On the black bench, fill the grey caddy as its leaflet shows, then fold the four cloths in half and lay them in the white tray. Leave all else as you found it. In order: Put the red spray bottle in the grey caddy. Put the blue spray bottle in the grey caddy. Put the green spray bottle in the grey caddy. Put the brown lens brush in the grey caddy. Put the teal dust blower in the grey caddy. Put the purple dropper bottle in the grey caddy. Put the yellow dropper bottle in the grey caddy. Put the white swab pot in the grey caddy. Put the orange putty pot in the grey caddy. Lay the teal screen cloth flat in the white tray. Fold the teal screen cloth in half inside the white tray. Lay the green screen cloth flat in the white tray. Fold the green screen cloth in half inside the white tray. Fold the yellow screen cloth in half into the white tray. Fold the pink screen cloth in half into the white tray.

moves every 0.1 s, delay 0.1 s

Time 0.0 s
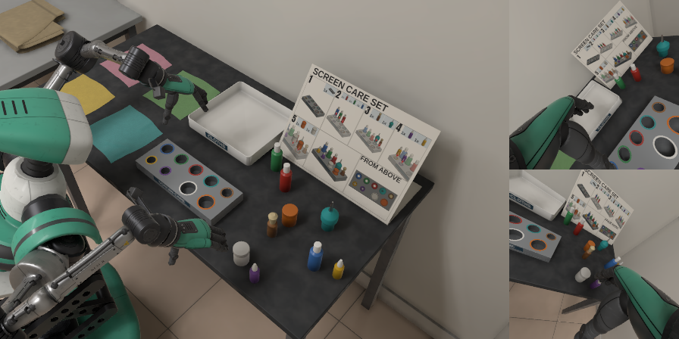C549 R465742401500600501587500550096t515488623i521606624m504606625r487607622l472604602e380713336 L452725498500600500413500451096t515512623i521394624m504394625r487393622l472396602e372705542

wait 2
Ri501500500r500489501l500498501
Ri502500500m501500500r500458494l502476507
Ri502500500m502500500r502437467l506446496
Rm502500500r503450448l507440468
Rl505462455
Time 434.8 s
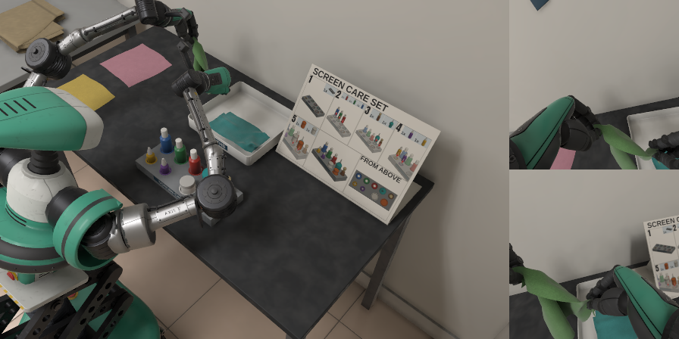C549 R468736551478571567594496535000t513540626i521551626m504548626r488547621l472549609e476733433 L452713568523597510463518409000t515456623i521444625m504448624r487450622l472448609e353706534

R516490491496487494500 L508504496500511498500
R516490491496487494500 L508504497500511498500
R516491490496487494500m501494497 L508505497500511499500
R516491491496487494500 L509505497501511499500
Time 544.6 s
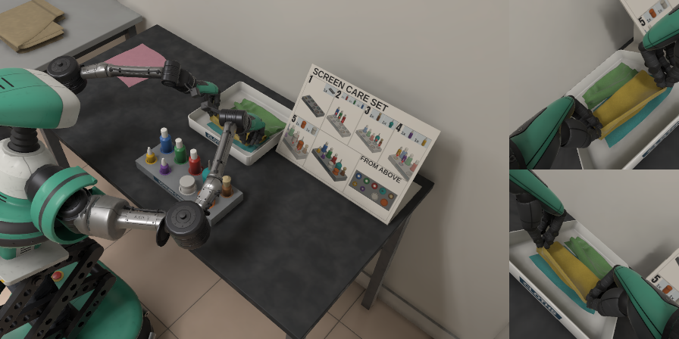C549 R491771521493599507550497587000t514541625i521549625m503549626r488547622l472549609e459738416 L464771551508599494420503440000t515457625i523448626m504450626r487454622l472451609e355732549

hold
hold
hold
R501496501501500500500 L501496501501500499500
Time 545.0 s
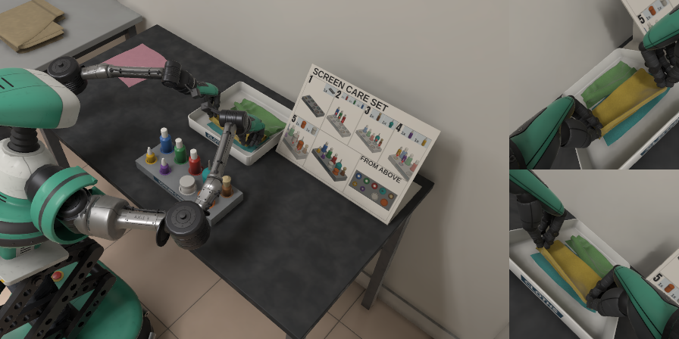C549 R491772521492600506550498587000t514541625i521549625m503549626r488547622l472549609e460739416 L464772551508599493420502440000t515457625i523448626m504450626r487454622l472451609e355732549

R503494502502500499500 L502493503502500499500
R504490504503500497500 L503490504503500498500
R505487505504500496500 L504487505504500496500
R506486505504500496500 L505486506504500496500
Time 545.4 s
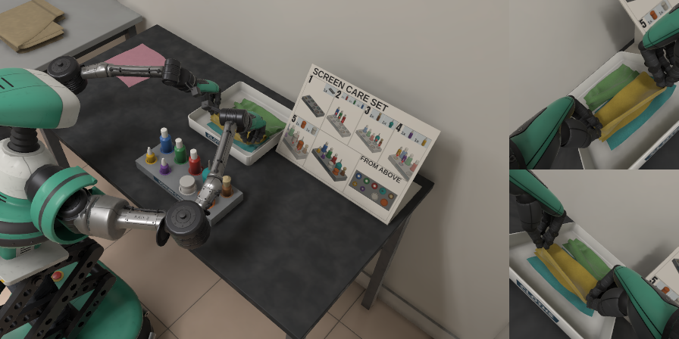C549 R492770522494599509550495586000t514541625i521549625m503549626r488547622l472549609e460738416 L465770552509599496420505440000t515457625i523448626m504450626r487454622l472451609e356731549

R506486506504500496500 L505486506504500496500
R507486507504500496500 L507486507505500496500
R508486508505500496500 L508486509505500496500
R509486509505500496500 L508487509505500496500
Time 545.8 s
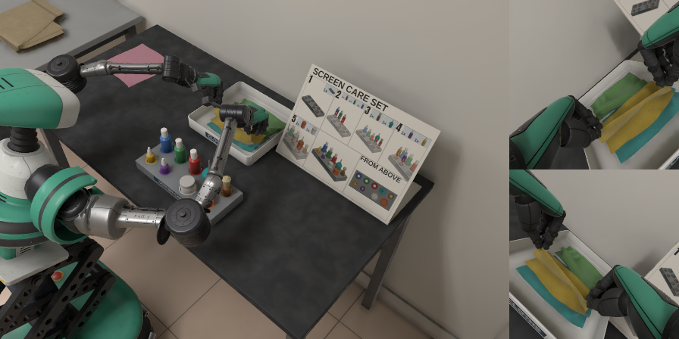C549 R495764525500599515550487586000t514541625i521549625m503549626r488547622l472549609e460738417 L468764554515599502420513441000t515457625i523448626m504450626r487454622l472451609e356730548

R509487509504500496500 L508487510504500496500
R509488509504500496500 L508487510504500496500
R509488510505500496500 L508488510505500496500
R510491510505500496500 L509491510505500496500
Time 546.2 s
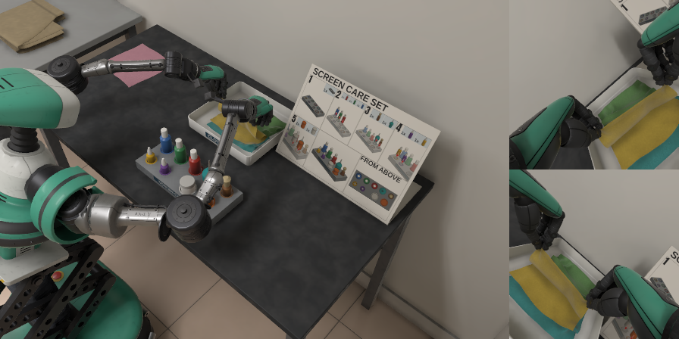C549 R499758530506597522549478585000t514541626i521549625m503549626r488547622l472549609e460737419 L472758559521597509421522442000t515457625i523448626m504450626r487454622l472451609e358729545

R510493510504500495500 L509493511504500496500
R510495510504500496500 L509494511504500496500
R509495511504500496500 L508495511504500496500
R508497509504500497500 L507498509504500497500
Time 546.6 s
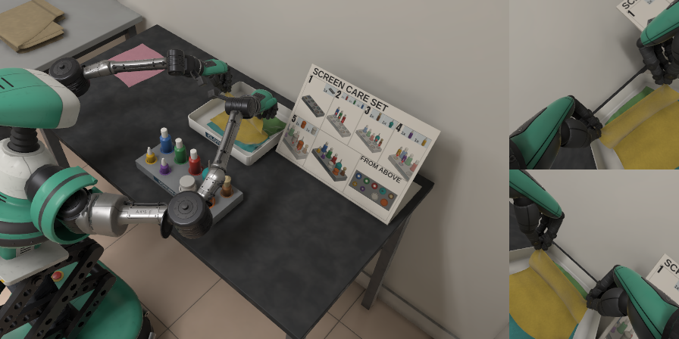C549 R503756535511595528547471583000t514541626i521549625m503549626r488547622l472549609e461737422 L476755564526595514423529444000t515457625i523448626m504450626r487454622l472451609e360729543

R506500506503500498500e500498502 L505500507503500497500
R503503502 L502503504e500498500
R500504499500500500500 L500505501500500500500e499498500
R496505495498500501500 L496504497498500502500
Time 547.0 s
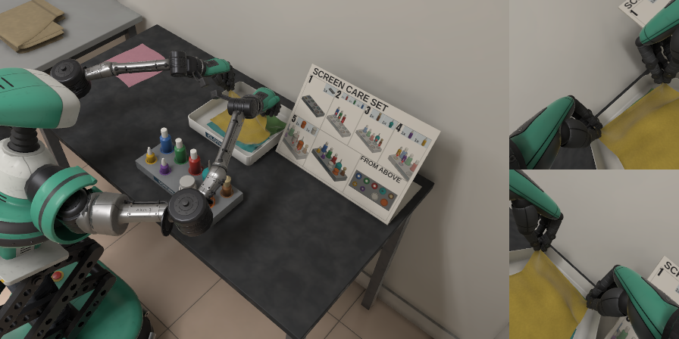C549 R506756537513594531546467582000t514541626i521549625m503549626r488547622l472549609e461737424 L478756566529594517424533445000t515457625i523448626m504450626r487454622l472451609e361729542

R493507492496500502500 L493506493497500503500
R492505491496500503500 L492504492497500503500
R492505490497500504500 L491505492496500503500
R492506490497500504500 L492506492496500503500
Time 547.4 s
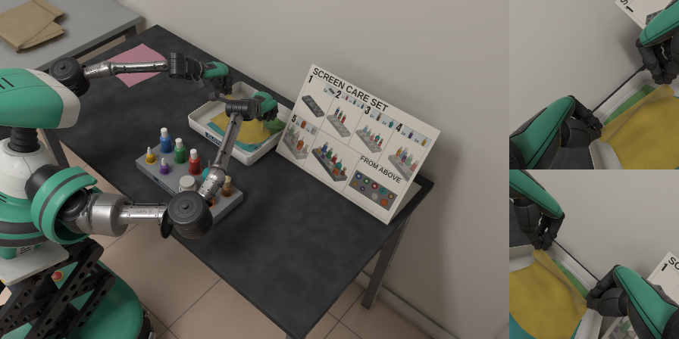C549 R503759534510596526548472583000t514541626i521549625m503549626r488547622l472549609e460737422 L476759563525596513422528444000t515457625i523448626m504450626r487454622l472451609e359729543

R492507491496500503500 L492506493496500503500
R493508492495500503500 L493507493496500504500
R494509493495500504500 L494508494496500504500
R495509493496500504500 L494509494496500504500
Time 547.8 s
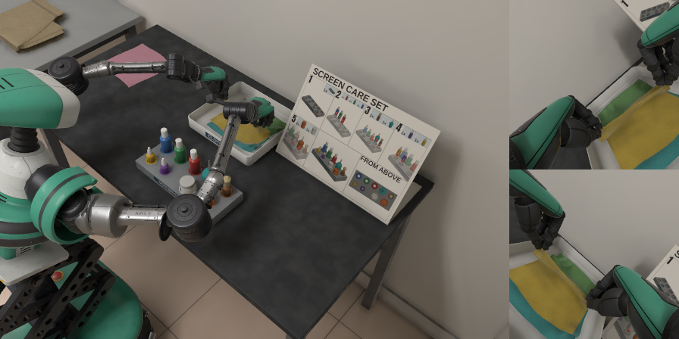C549 R500762530505598521549479585000t514541625i521549625m503549626r488547622l472549609e460737420 L473762560520598508421521442000t515457625i523448626m504450626r487454622l472451609e358729545

R495509493496500504500 L494509494496500504500
R495509493496499504500 L494509495496500504500
R495509494496499503500 L495509495496500503500
R496508495496500503500 L496508496496500503500
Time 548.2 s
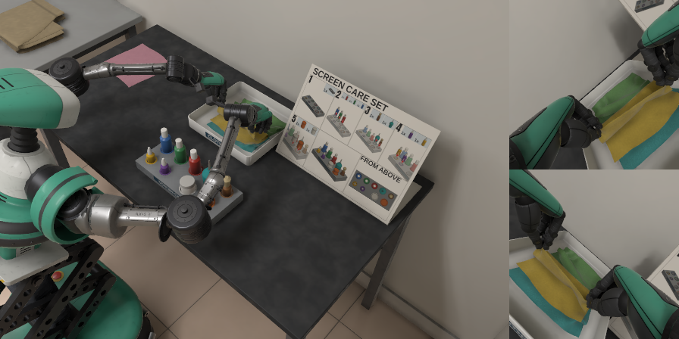C549 R497766528500599516549487586000t514541625i521549625m503549626r488547622l472549609e460738419 L470766557515599502420514441000t515457625i523448626m504450626r487454622l472451609e358731546

R497507496497500503500 L496507497497500503500
R497507497497500503500 L497507497497500503500
R498506497497500502500 L497506498497500502500
R498505497498500502500 L498505498498500502500
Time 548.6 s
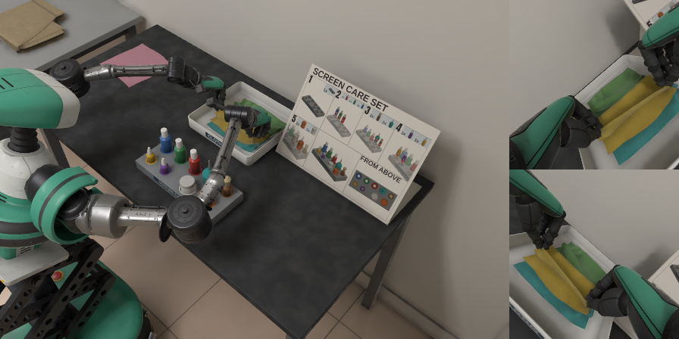C549 R496769526496599511550492586000t514541625i521549625m503549626r488547622l472549609e460738420 L469769555511599498420508440000t515457625i523448626m504450626r487454622l472451609e358732546

R498504498498500501500 L498504499
L499502499499500501500
L499500500
hold
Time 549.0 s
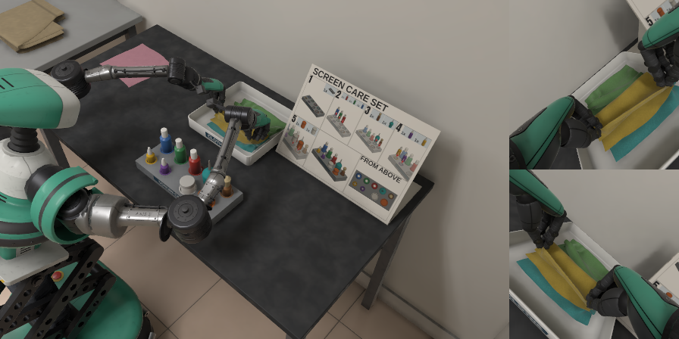C549 R495771525495599509550495587000t514541625i521549625m503549626r488547622l472549609e460739420 L468771555510599496420505440000t515457625i523448626m504450626r487454622l472451609e359733546

hold
R500500499500500501500 L499500500
R499501498 L498501499
R498502498 L498502498499500501500
R498502497499500501500 L497502498
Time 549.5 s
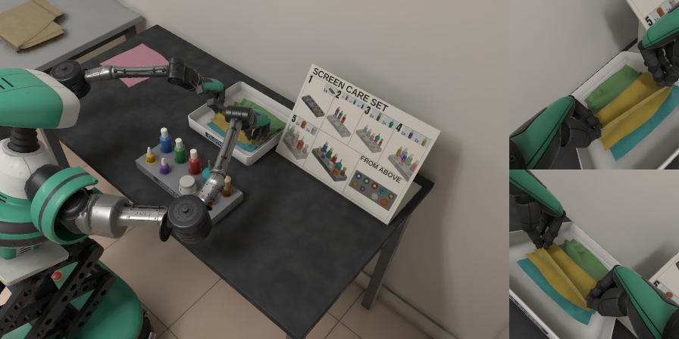C549 R495771525494599509550495587000t514541625i521549625m503549626r488547622l472549609e460739420 L468771555510599496420505440000t515457625i523448626m504450626r487454622l472451609e359733546

R498503497 L497502498499500501500
R498503497499500501500 L497502498499500501500
R498502498499500501500 L498502498
R499501498 L498501499
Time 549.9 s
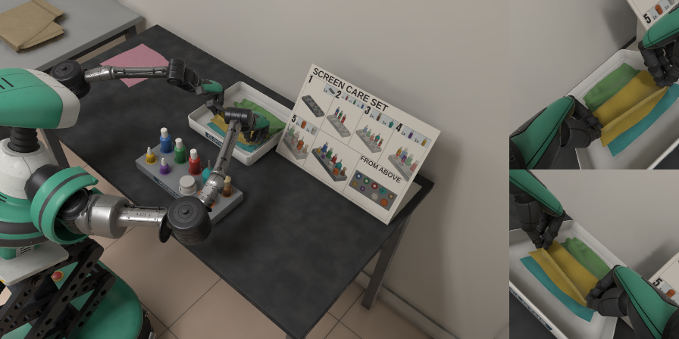C549 R494772524493599508550497586000t514541625i521550625m503549626r488547622l472549609e460739419 L467772554508599494420503440000t515457625i523448626m504450626r487454622l472451609e358733546

R499500499499500500500 L499501500499500500500
L499500500
hold
hold
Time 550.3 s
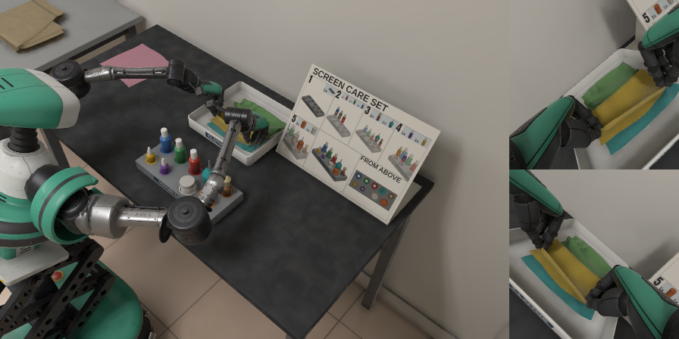C549 R494772524492599506550498586000t514541625i521550625m503549626r488547622l472549609e460739419 L467772553508599493420502440000t515457625i523448626m504450626r487454622l472451609e358734547

Rt502515495 Lr500499500
Rt502510496i500497498m501499498r499504500l500503500 Lt501493497i498506497m500501498r500496500l500497500
Rt501500498i500505500m501506499r499510501l500508500 Lt501502499i498498499m500494499r500490500l500493500
Rt501493499i500510501m501511500r500509500l501509500 Lt500509500i499490501m500490500l500489500
Rt501492500i499507499m500510500r500510500l500509500 Lt501510500i499493499m500491499r500490500
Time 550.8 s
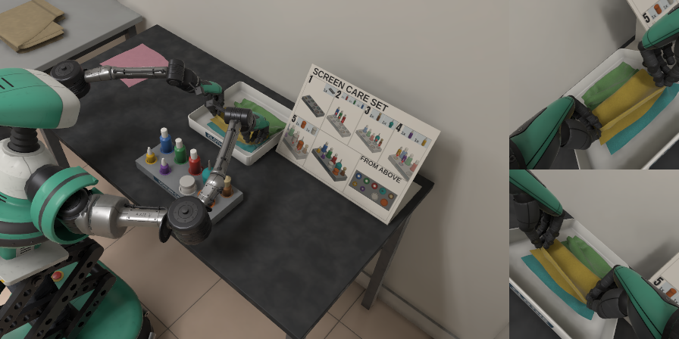C549 R494772524492600506550498586000t515541624i521551626m504553625r487553622l472554609e460739419 L467772553508599493420502440000t515458624i521445626m504447625r487447622l473446609e358734547

Ri500509499m500506500l500506500 Lt500508500m500494500l500493500
Rt500497500i500505500l500505500 Lt500503500i500499499m500498500
hold
Rt500498500i500502500m500501500r500502500l500503500 Lt500503500i500497500m500497500r500496500l500496500
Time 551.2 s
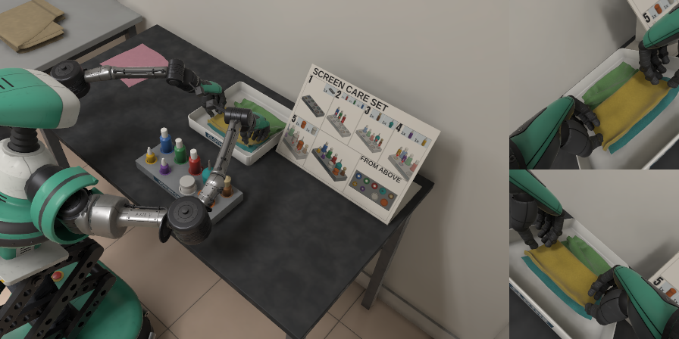C549 R494772524492600506550498586012t515534625i521561626m504561625r487561622l472562609e460739419 L467772553508599493420502440013t515467624i521439625m504439625r487439622l473438609e358734547

Rt500494500i500506500m500506500r500506500l500506500 Lt500506500i500494500m500494500r500494500l500494500
R499500499l500506500 Li500495500m500495500
Ri500504500m500504500 L499499499l500497500
hold
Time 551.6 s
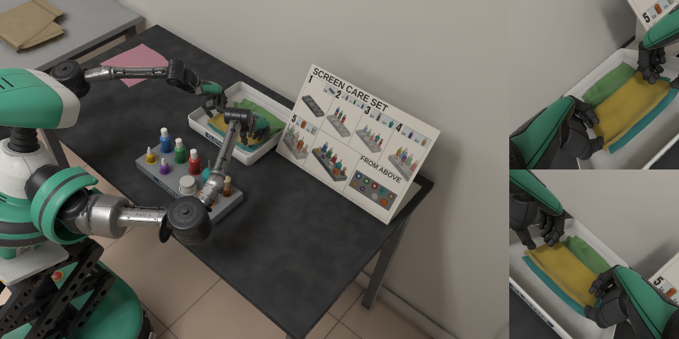C549 R494773524492600506550498586023t515528624i521566626m504566625r487566622l472568609e460739419 L467772553508599493420502440023t515472624i521434625m504434625r487434622l473432609e358734547

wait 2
R499499499
L499499499
R498498499 L498499498
R498499498 L498499498
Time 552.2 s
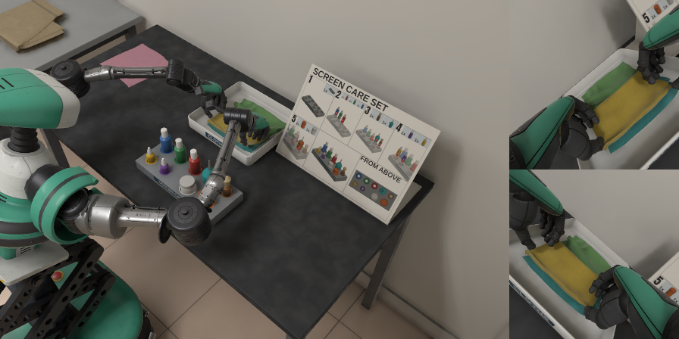C549 R494772523492600506550498586024t515528624i521566625m504566625r487567622l472569609e460739419 L467772553508599493420502440024t515473624i521434625m504434625r487433622l473431609e358734547

hold
hold
R500499500
hold
L500499500
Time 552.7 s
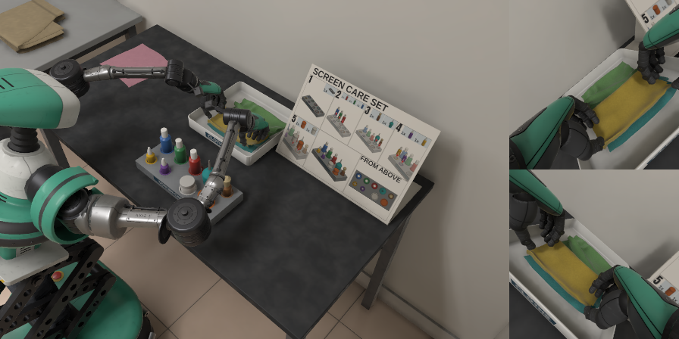C549 R493772523492600506550498587024t515528624i521566625m504566625r487567622l472569609e460739418 L466772553508599493420502440024t515473624i521434625m504434625r487433622l473431609e357734547

R500495500501500500500 L500495500501500500500
R499490500 L499490499
R499485500501500499500 L498484499502500499500
R498481500502500498500 L498481500502500498500e495488501
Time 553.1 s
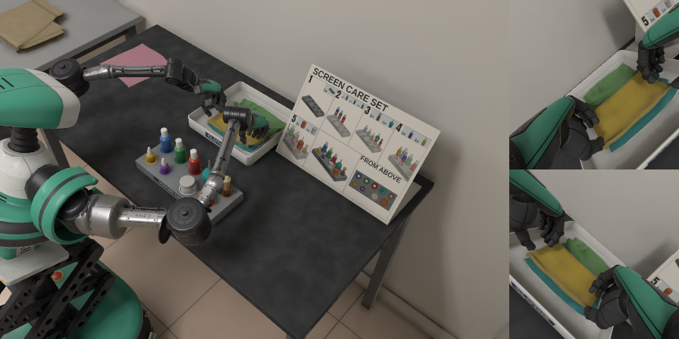C549 R493770523492599507550497586024t515528624i521566625m504566625r487567622l472569609e460739418 L466770552508600494420503440024t515473624i521434625m504434625r487433622l473431609e357733547

R497480501502500498500e499492499 L497480501502500498500
R494481503502500498500t500498500i500501500m500501500r500501500l500501500 L493481503502501498500t500501500i500499500m500499500r500498500l500499500
R485482509 L485482508
R476483515501500499500t500498500i500502500m500502500r501502500l500502500 L476483514501500499500t500503500i500497500m500497500r500497500l500497500
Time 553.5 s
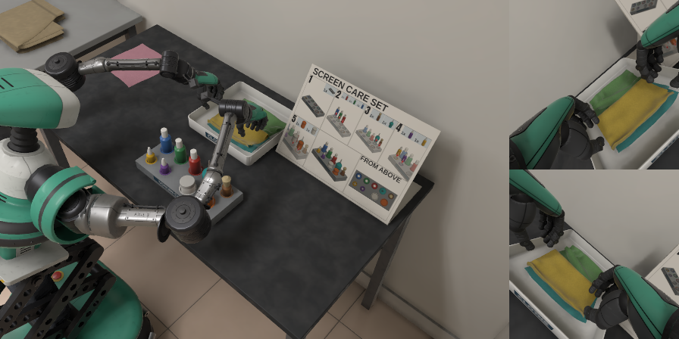C549 R491762524495599510550494586025t515527624i521567625m504567625r487567622l472569609e460736418 L464762554511599497420507441025t515473624i521433625m504433625r487432622l473431609e355728548

R471484520t500498500m500502500r501502500l500502500 L470484518i500498500m500498500
R469486521t500498500i500502500m500502500r500502500l500502500 L467486519t500503500i500497500m500497500r500498500l500497500
R468487521501500499500t500498500i500502500m500502500r500502500l500502500 L467487519500500500500
R467488521t500498500i500502500m500502500r500502500l500502500e499488515 L467487519t500502500i500498500m500498500r500498500l500498500e468493518
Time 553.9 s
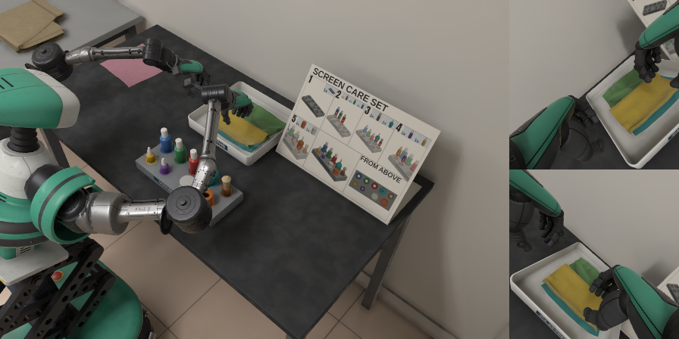C549 R481756531496599511550493586029t515525624i521569625m504569625r488569622l472571609e460734423 L453756560512599498420508441030t515476624i521431625m504431625r487430622l473428609e344726558

R466489523t500497500i500502500m500502500r500502500l500502500 L465489521500500500500
R465490524i500502500m500502500r500502499l500502500 L464491523t500502500i500498500m500498500r500498500l500498500
R462494527t500498500i500502500m500502500r500502499l500502500 L461495526r500498500
R460497529t500498500i500502500m500502500r500502500l500502500 L459496528499500501500t500503500i500498500m500498500r500498500l500498500
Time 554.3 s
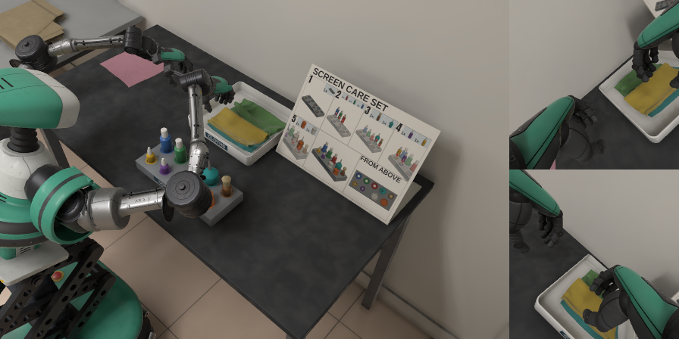C549 R464751542496599512550492586035t515522624i521572626m504572625r488572621l472574609e460729431 L437751570512599498420509441035t515478624i521428625m504428625r487428622l473426609e330724565

R458498531499500501500t500498500i500502500m500502500r500502500l500502500e494488534 L458498530499500502500m500498500e462505512
R458499531t500498500i500502500m500502500r500502500l500502500e491487535 L458499531t500503500i500498500m500498500r500498500l500498500e463503509
R458499531t500498500r500502500l500502500e489489536 L458499530499500501500e462505507
R458499531499500500500t501498500i500502500m500502500r500502500l500502500e487491537 L458499530498500501500t501502500i500498500m500498500r500498500l499497500e463506505
